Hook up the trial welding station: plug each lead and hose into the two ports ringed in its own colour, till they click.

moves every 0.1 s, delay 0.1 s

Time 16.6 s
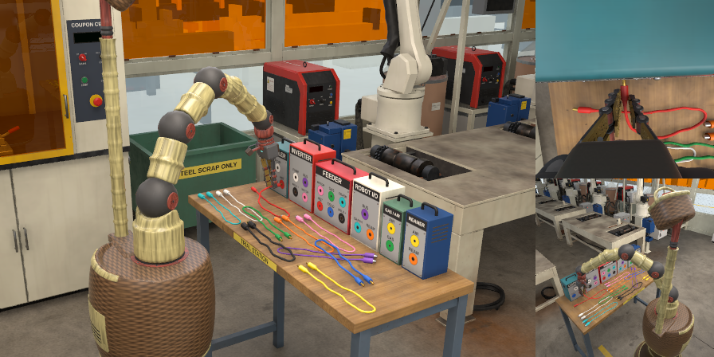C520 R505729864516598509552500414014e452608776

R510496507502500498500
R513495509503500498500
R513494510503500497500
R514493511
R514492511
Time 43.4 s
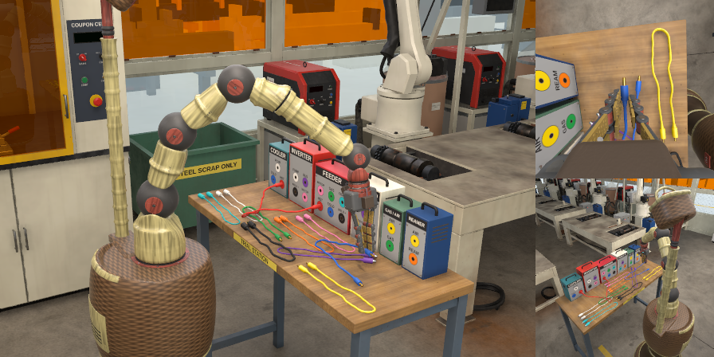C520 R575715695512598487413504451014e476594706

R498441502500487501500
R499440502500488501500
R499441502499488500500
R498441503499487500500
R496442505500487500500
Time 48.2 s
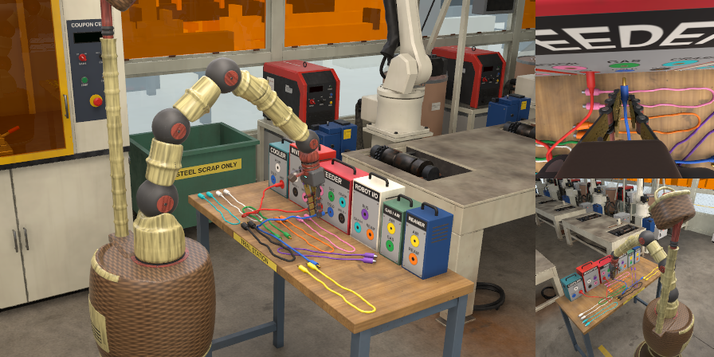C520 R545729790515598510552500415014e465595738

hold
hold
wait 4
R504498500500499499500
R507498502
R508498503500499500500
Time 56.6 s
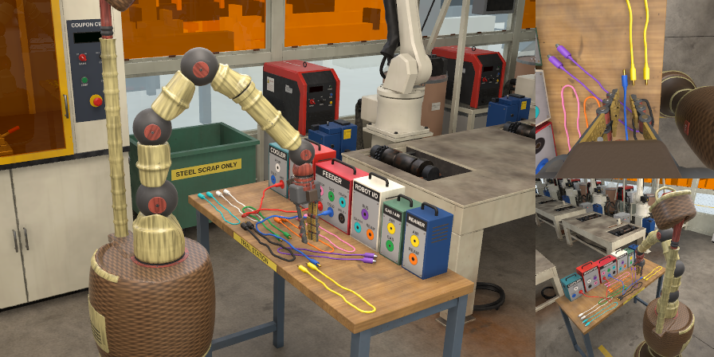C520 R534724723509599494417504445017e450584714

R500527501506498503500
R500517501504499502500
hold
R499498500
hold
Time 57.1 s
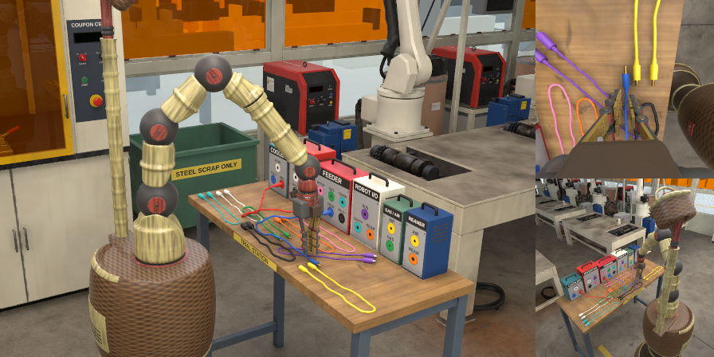C520 R534734724504600501417504444013e459588713

R499500500
R499504500
R499509500
R499512500
R500511501
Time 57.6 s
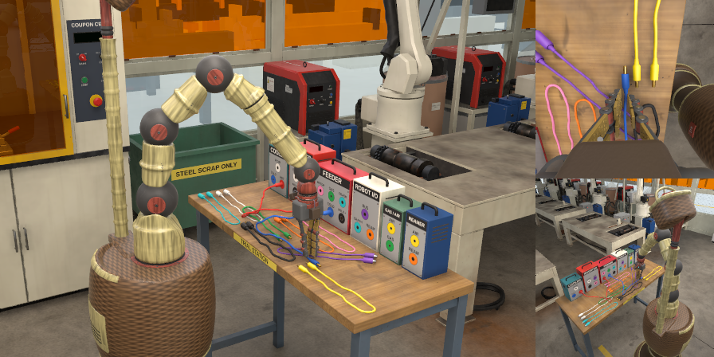C520 R534736724505600501417504444013e460589713

R505506504
R509500506500500499510
R507490504498500499500
R504483499496500497511
R503484493492500494500
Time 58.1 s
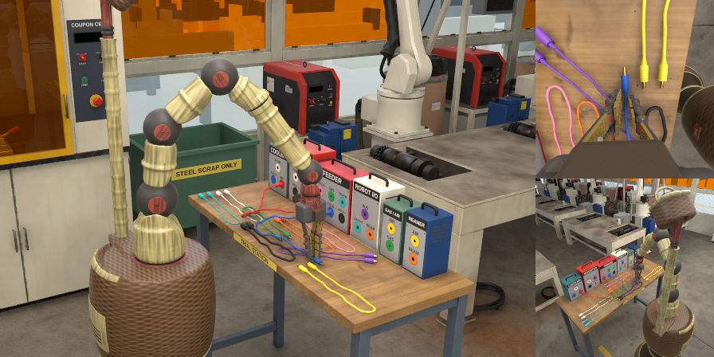C520 R537737726505600499417504444013e464591715

R503491490489500492500
R503497493492500494500
hold
R500499499
hold
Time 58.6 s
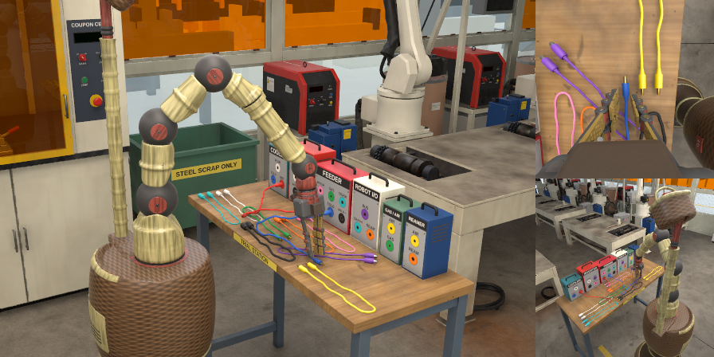C520 R539734723514598488418505443024e459589716

hold
hold
R498504498499499500500
R498509497499498499500
R499512497
R500511497
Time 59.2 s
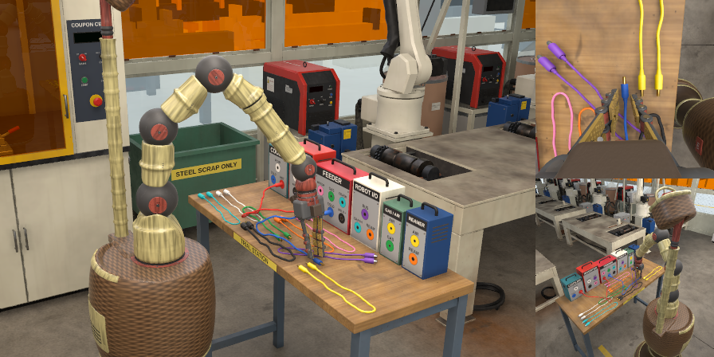C520 R539736722514598488419504442024e460590716

R500507498
hold
R499500499
R499500499500500500476
hold
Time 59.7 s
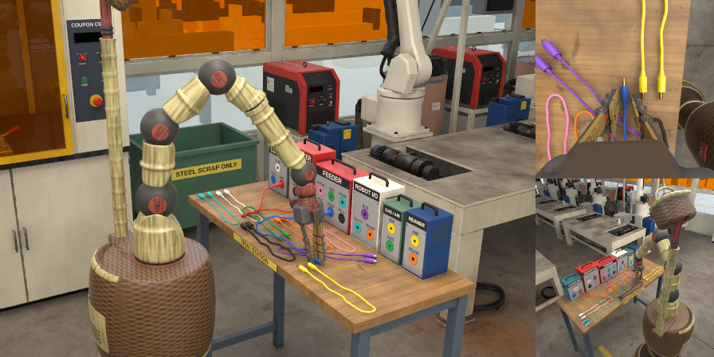C520 R539739722515598488419505442024e462591716

hold
hold
hold
hold
R498500499
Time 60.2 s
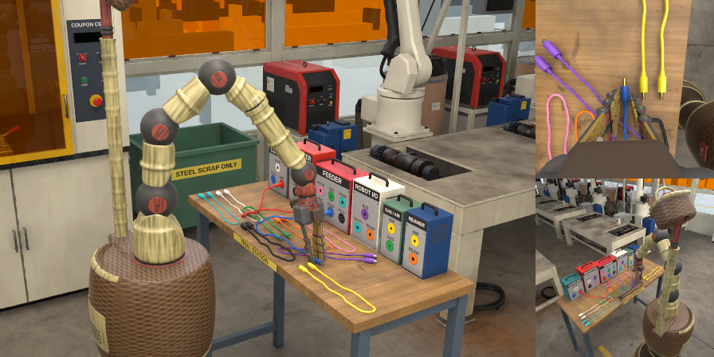C520 R539739722515598488419505442018e462591716

hold
hold
hold
hold
hold
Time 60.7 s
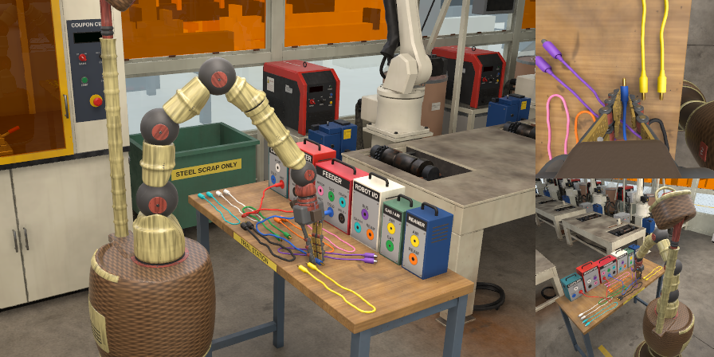C520 R539739722515598488419505442015e462591716

R498498500
R497488501
R496476502
R495467503
R494469503
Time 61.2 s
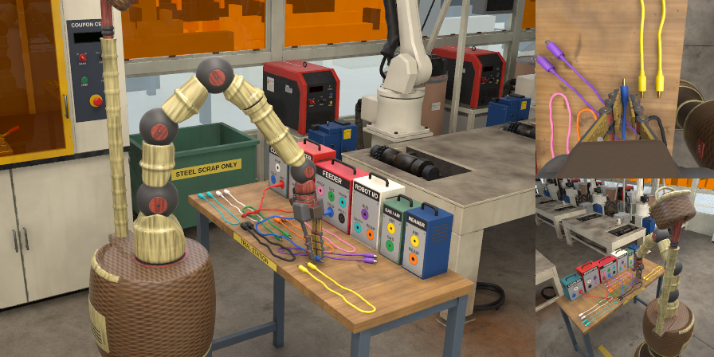C520 R539735722515598488419505442014e459589716

R496480503
hold
Re508499503
hold
hold
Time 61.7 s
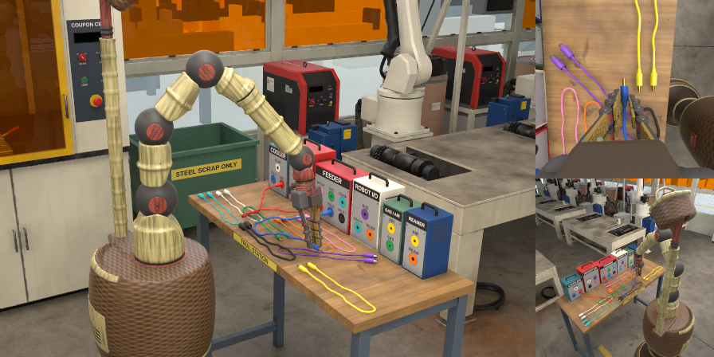C520 R537727723515598488419505442014e454586715

hold
R499490500500498500500
R499481500500497500500
R498470502500496500500
R497463502500495500500
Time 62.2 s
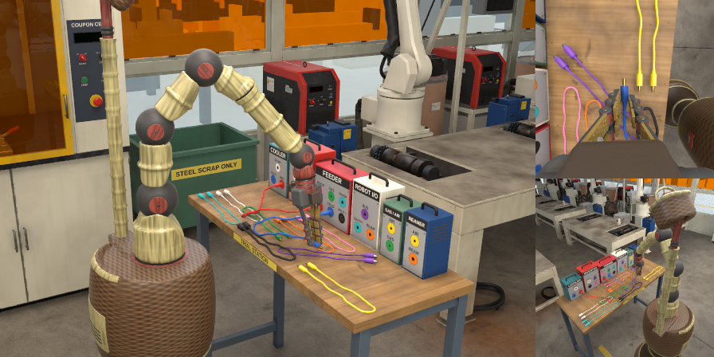C520 R537723723515598488421505439014e450583714

R497452504500493500500
R497445504499491501500
R497440504499491501500
R497439504500491501500
R497440505500491501500
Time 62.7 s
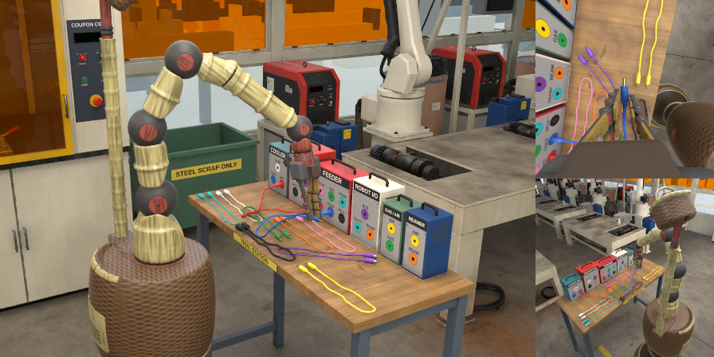C520 R536697725516598490430504429014e434577711

R497440505500491501500
R496442508500490500500
R494444512500490500500
R492451520499490500500
R490459527499490501500
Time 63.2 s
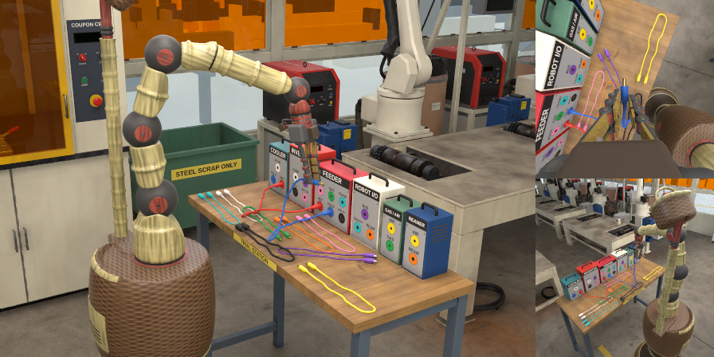C520 R534671729518598492441504419014e424574709

R487470536500490501500
R484479543500490501500
R481489549500490501500
R481494553501490500500
R480498555501490500500
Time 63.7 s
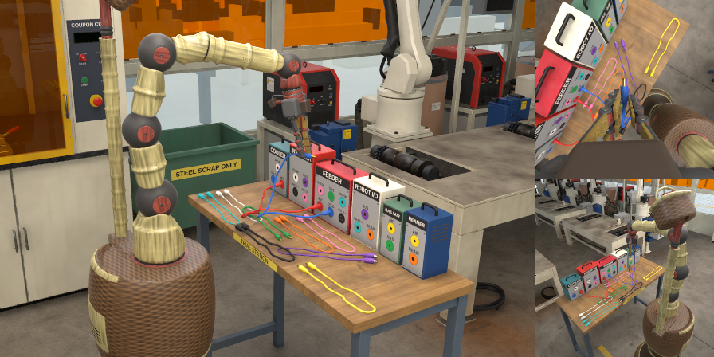C520 R528657748518598493457502410014e421574709

R480499555501490501500
R480500555501491501500
R481500555501491501500
R480499555501491501500
R480499555501490501500
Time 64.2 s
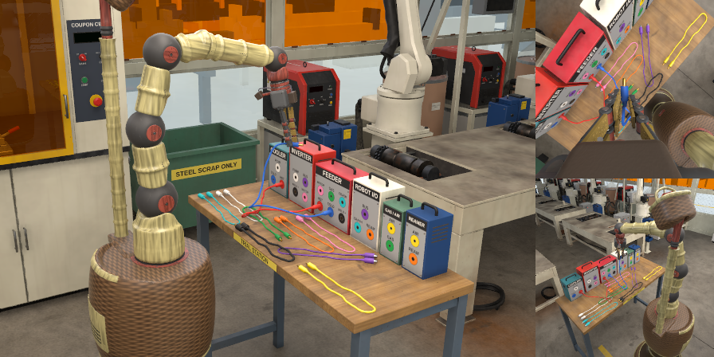C520 R518657777519598496472501404014e424574714

R480499555501491500500
R481500555501491500500
R481499555501491501500
R481499554502490501500
R480499554501490500500
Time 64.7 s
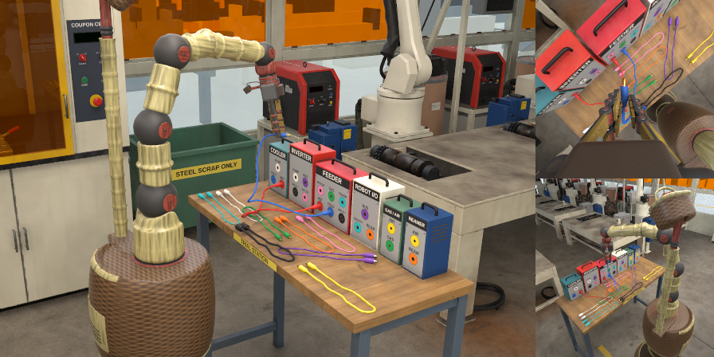C520 R508657805519598498488501401014e430576725

R480499554501491500500
R480499555501491500500
R481500554501491501500
R481501553501490501500
R481504552501490500500
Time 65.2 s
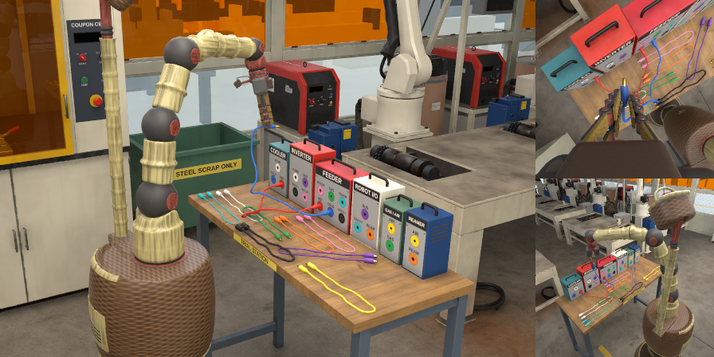C520 R499657834519598501505500400014e434580741

R482510548501490500500
R483519542501490500500
R485529534501490500500
R487538527501490500500
R489546519501490501500
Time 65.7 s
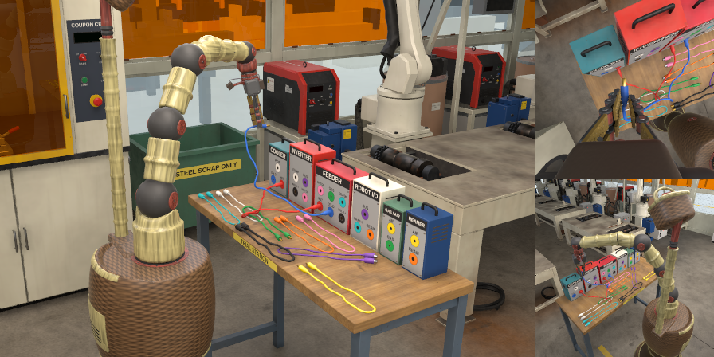C520 R490665858519598504522500402014e436587758

R492551513501490500500
R493555509501491500500
R493556508500491500500
R493556508500491500500
R495555508500491500500
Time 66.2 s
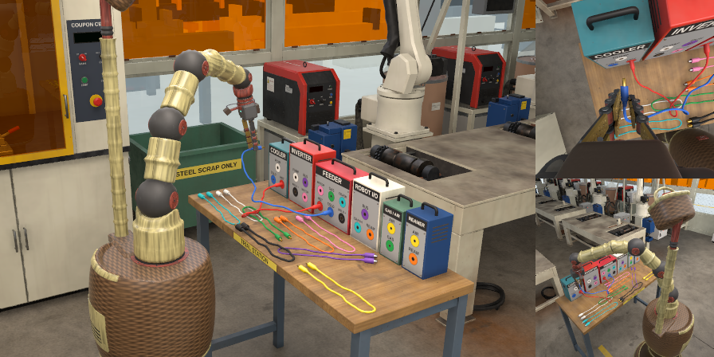C520 R486692866518598507538500408014e438594766

R498553508501492500500
R502549509501493500500
R506543509501495500500
R508534509501496500500
R506519505
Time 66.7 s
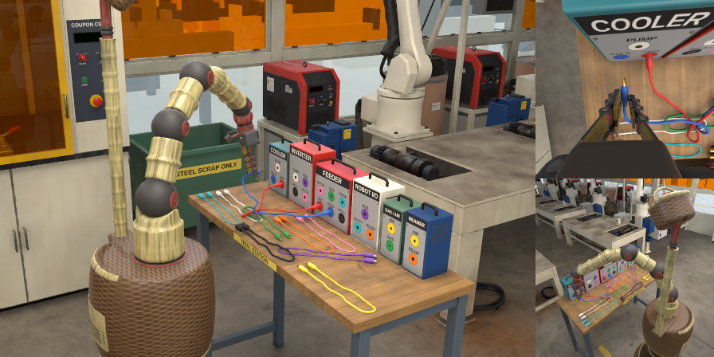C520 R486721872516598509551500414014e442606778

hold
hold
R499496498500500500500
hold
R500499500
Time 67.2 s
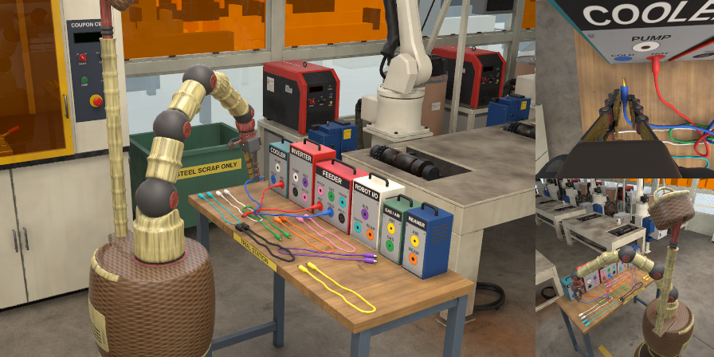C520 R487724873516598510552500415014e442606778

hold
hold
R499497497
hold
R500497498
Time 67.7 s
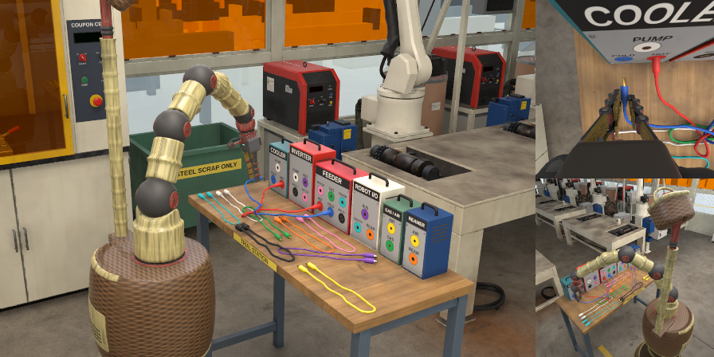C520 R487725873516598510552500415014e442606779

hold
hold
hold
R505505503
R511510506
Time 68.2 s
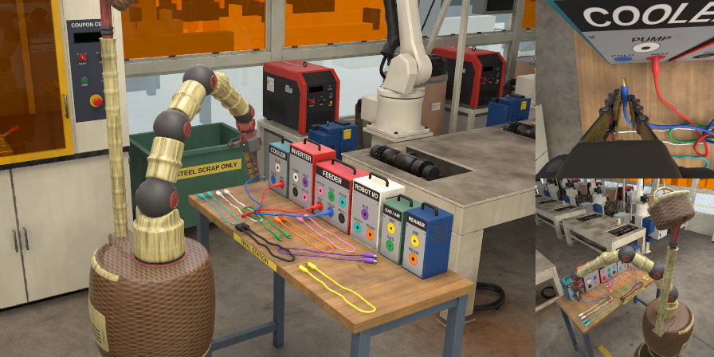C520 R488725874516598510552500415014e443607779

R513510507500499500500
R510503506
R506499503501500500500
R503497500
hold
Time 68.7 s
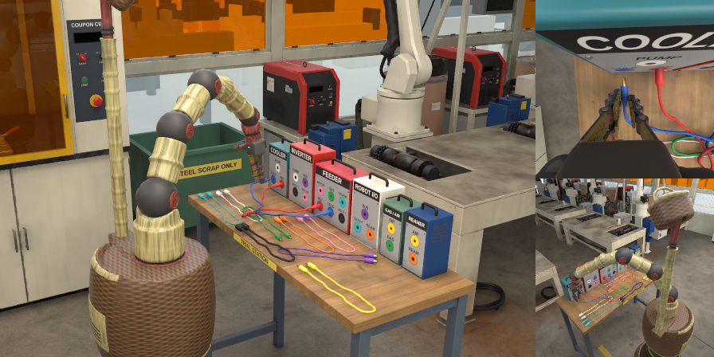C520 R492728877516598510553500415014e446611782

R501498499
hold
R500498499
hold
hold
R503498500
